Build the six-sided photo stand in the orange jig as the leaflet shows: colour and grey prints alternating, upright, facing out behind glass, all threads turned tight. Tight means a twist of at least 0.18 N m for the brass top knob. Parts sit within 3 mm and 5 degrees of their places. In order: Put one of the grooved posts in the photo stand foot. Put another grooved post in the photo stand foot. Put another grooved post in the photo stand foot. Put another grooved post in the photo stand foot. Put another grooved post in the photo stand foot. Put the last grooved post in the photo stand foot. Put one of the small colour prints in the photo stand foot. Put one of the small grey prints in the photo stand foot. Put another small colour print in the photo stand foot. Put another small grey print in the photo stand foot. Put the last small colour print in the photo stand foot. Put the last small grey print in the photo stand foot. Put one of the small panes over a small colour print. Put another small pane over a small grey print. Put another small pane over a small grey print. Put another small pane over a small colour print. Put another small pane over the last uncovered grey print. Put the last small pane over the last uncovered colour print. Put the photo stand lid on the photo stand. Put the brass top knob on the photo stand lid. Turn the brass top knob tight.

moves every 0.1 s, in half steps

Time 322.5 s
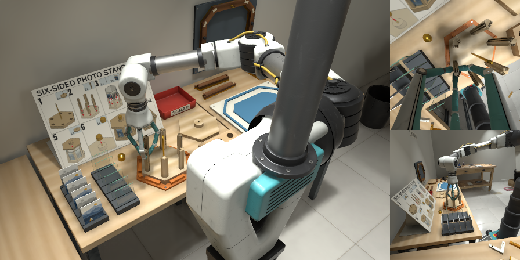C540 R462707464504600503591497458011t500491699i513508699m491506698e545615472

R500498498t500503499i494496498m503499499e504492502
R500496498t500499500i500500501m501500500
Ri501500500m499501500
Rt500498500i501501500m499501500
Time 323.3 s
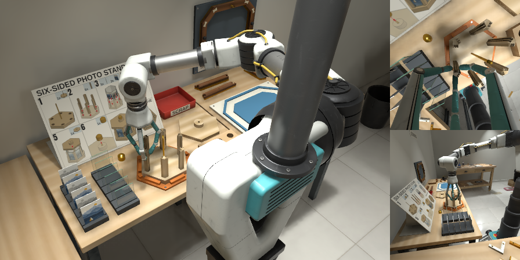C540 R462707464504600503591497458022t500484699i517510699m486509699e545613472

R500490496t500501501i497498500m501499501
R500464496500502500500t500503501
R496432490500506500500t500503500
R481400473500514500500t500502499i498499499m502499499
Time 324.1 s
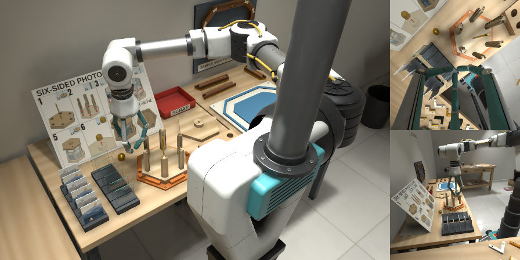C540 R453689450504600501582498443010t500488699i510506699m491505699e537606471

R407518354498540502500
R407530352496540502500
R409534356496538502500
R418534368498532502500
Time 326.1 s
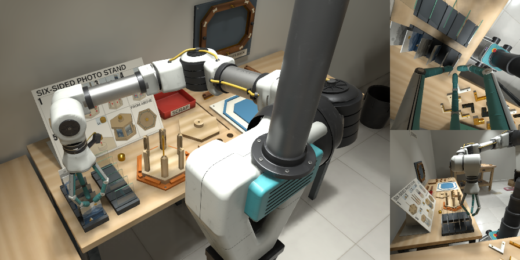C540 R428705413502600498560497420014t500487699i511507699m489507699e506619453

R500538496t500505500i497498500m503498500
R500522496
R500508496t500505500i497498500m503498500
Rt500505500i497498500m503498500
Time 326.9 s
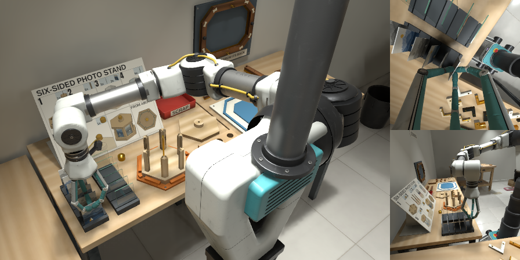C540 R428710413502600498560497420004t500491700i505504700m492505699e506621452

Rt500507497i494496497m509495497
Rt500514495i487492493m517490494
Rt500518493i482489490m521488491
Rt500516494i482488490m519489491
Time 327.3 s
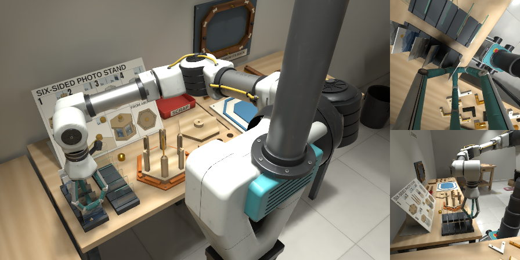C540 R428710413502600498560497420000t500493699i504503699m495503699e506622452

Ri481488490m519488491
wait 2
R500468498
R500434500498500502500
R502390504
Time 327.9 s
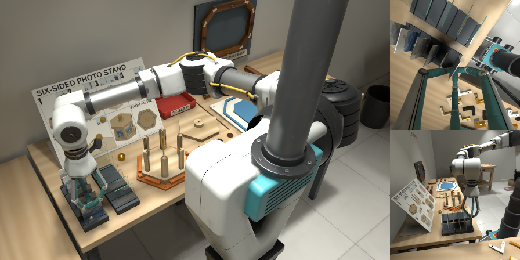C540 R428707413502600498560498420000t500494699i503503699m495503699e506620453

R510362510498500504500
R531354529
R558364551498502504500
R590398576498502504500
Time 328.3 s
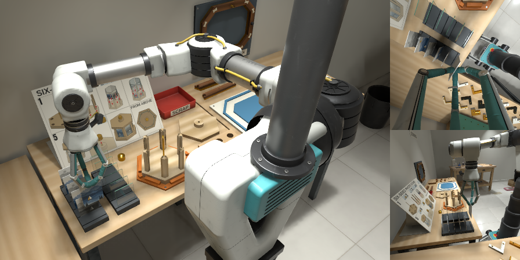C540 R432686416499600497560498420000t500494699i503503699m495503699e512609459

R612434595496500504500
R627464604496500504500
R631482608496500504500e667488560
R633490608498500506500
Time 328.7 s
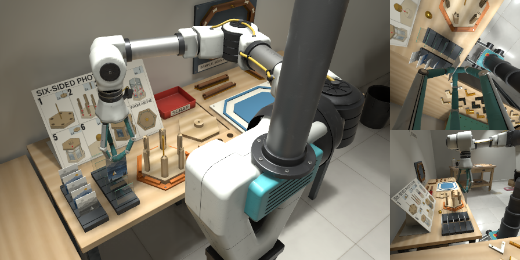C540 R450677432496600495559499419000t500494699i503503699m495503699e535605470

R635494608498500504500
R635496608498500504500
R631496608498500504500
R621498599498500504500
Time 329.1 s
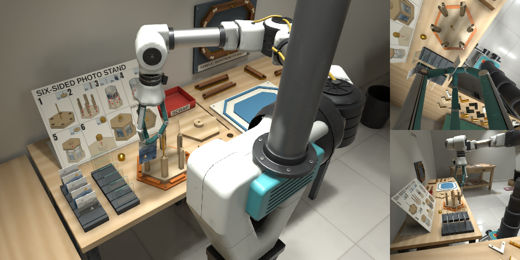C540 R471677450492600494559500419000t500494699i503503699m495503699e563605475

R604502585
R579510562
R556516543500500500500
R531514523
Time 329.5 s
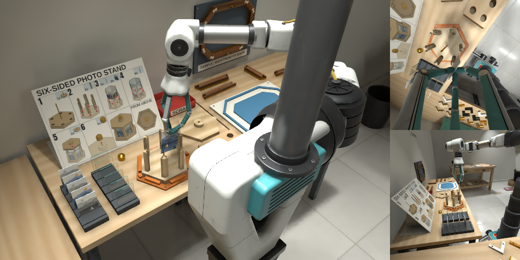C540 R485678461491599493559500419000t500494699i503503699m495503699e581605473

hold
R504502502
hold
hold
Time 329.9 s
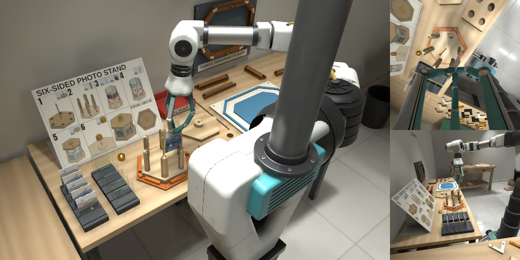C540 R488679464491599493559500419000t500494699i503503699m495503699e583605473

hold
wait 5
R500502496
R498506496
R498510496
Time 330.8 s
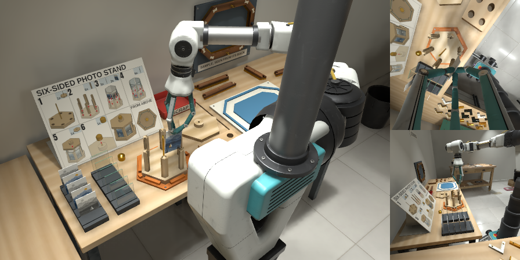C540 R488680464491599493559500419000t500494699i503503699m495503699e583606473

R500510498
R502508500
R506506502
R506506502
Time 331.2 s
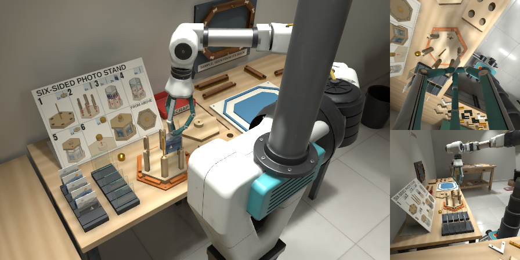C540 R488682464491599493559500419000t500494699i503503699m495503699e583606473

R504508500
R502510498
R500510498
hold
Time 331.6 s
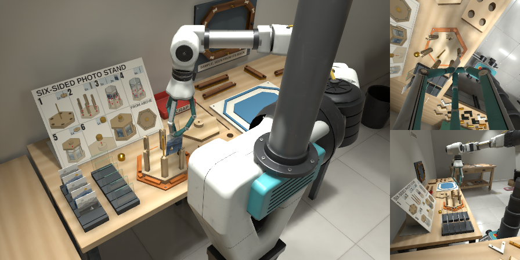C540 R489683464491599493559500419000t500494699i503503699m495503699e584607473

hold
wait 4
R498498496
hold
hold
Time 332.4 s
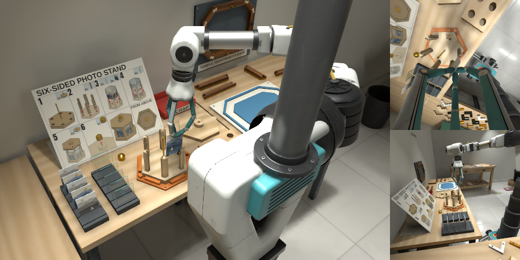C540 R489684464491599493559500419000t500494699i503503699m495503699e583607473

R500498496
hold
hold
R494508492504500494500
R487520489508500490500
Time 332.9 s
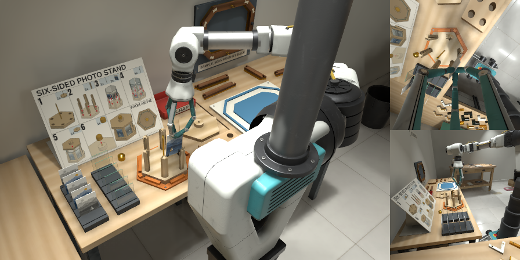C540 R488685464492600494559500419000t500494699i503503699m495503699e583607473

R483540485511500485500e450502508
R481556485511500485500e448510506
R487574489
R494584492
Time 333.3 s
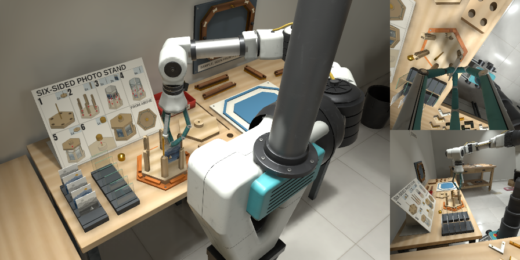C540 R486694463499600499559500419000t500494699i503503699m495503699e574609474

R500580494502500498500
R502566496
R500540496
hold
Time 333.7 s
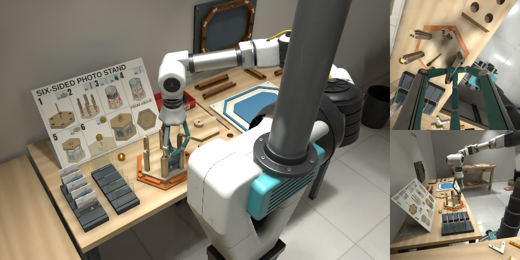C540 R486704462500600499559500419000t500494699i503503699m495503699e573614473

hold
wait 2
Rt500512495i486491493m515491493
Rt500504499i495497498m505497498
R500496498t500499500i501500500m499500500
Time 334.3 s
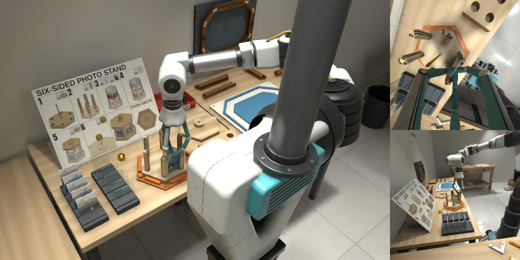C540 R486705462500600500559500419000t500493699i504503699m495503699e573614473

Rt500499500i501501500m499500500
Rt500498500i501501500m499501500
Rt500498500i502501500m498501500
Rt500496500i505502500m496502500
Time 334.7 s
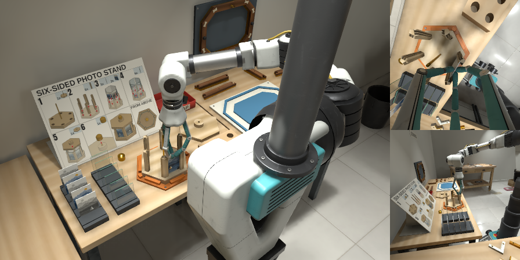C540 R486705463500600500559500419005t500490699i506505699m493505699e573614473

Ri505502500m496502500
Ri504502500
hold
Ri501500500m499500500
hold
R500496496
hold
R500492496
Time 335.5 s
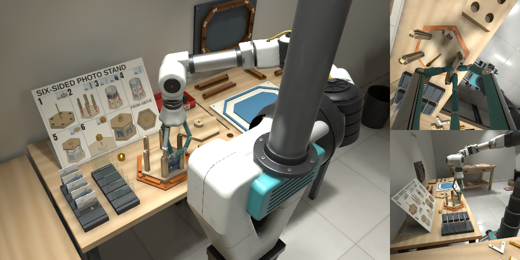C540 R486704462500600500559500419013t500487699i511507699m489507699e573614473

R500482498
R498468498
R492444492
R477426483
